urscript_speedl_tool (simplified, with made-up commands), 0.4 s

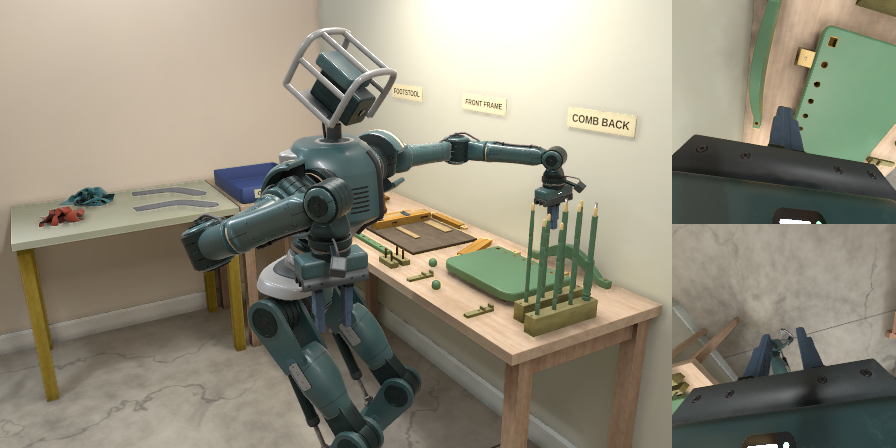R -18 467 907, 0 100 2, -93 1 -37, 34. L 644 605 1771, 6 100 2, -89 6 -45, 0. Base. Camera 765, -1 31 95, 100 3 0

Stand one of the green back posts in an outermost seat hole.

right: speedl(in_tool([0.000, 0.000, 0.000, 0.00, 0.00, 0.00]), a=5)
right: rq_move(176)
left: speedl(in_tool([0.003, -0.012, 0.002, 0.02, 0.00, 0.00]), a=5)
left: rq_move(162)
set_base([0.000, 0.000, 0.000])
